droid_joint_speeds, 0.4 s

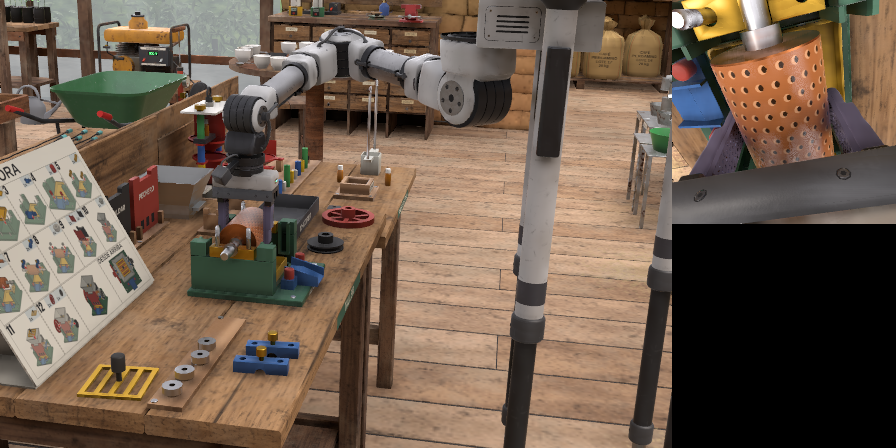R joints 44 97 -100 123 -90 78 -12, 631 112 890, 0 -1 -100, 100 1 0, 69. Torso joints 669. Base. Camera 191 1586 1399, 17 -94 -30, -98 -19 2

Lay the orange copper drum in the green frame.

[0.00, 0.00, -0.01, 0.00, -0.01, 0.00, 0.01, 0.27, 0.000, 0.000, 0.000, 0.000]
